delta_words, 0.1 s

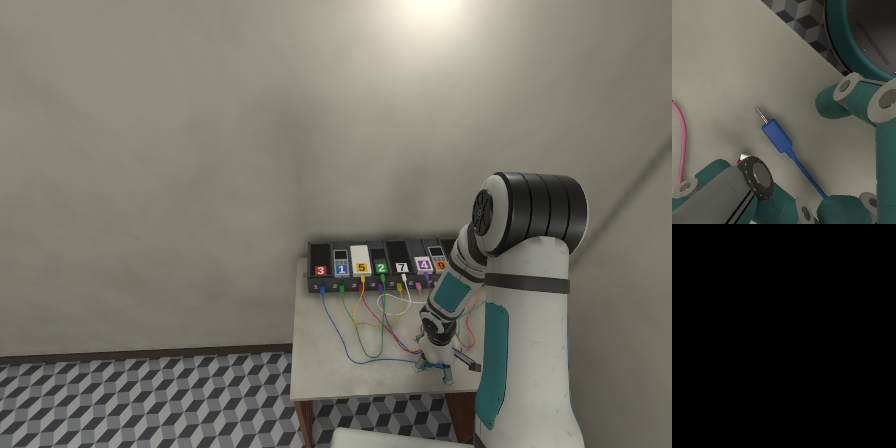R 295 886 365, 22 97 -5, -96 23 19, 39, tips 0 28 100, 42 -14 146, 16 22 108, -16 22 108, -42 -14 145. Base. Camera 922, 0 69 73, 100 0 0

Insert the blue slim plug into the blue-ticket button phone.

R down 1 close 1t500500500i492503498m500500500r500500500l508503498
